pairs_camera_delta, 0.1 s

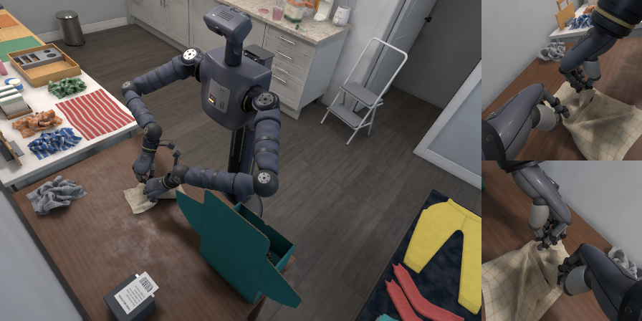R -397 91 1253, 0 74 68, -43 61 -66, 0, tips 14 39 123, 21 49 125, 3 47 123, -13 46 122, -28 49 109. L -349 133 1207, -14 49 86, 99 -1 16, 0, tips 6 -51 119, 21 -43 123, 4 -65 123, -13 -51 122, -28 -53 110. Base. Camera 1057, 11 -70 -71

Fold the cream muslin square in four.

R: position x=+2 y=-14 z=-13 rotation rx=-0.3 ry=-0.4 rz=-1.7 grip=+1 thumb thumb_x=+7 thumb_y=+37 thumb_z=-22 index index_x=-3 index_y=-25 index_z=-14 middle middle_x=+2 middle_y=-7 middle_z=-4 ring ring_x=+0 ring_y=+0 ring_z=+0 little little_x=+0 little_y=+0 little_z=+0 | L: position x=+4 y=-12 z=-12 rotation rx=-0.5 ry=-0.2 rz=-0.6 thumb thumb_x=+14 thumb_y=-27 thumb_z=-16 index index_x=-3 index_y=+18 index_z=-11 middle middle_x=+0 middle_y=+7 middle_z=-2 ring ring_x=+0 ring_y=+1 ring_z=+0 little little_x=+0 little_y=+0 little_z=+0 | base forward=+0 left=+0 turn_left=+0.0
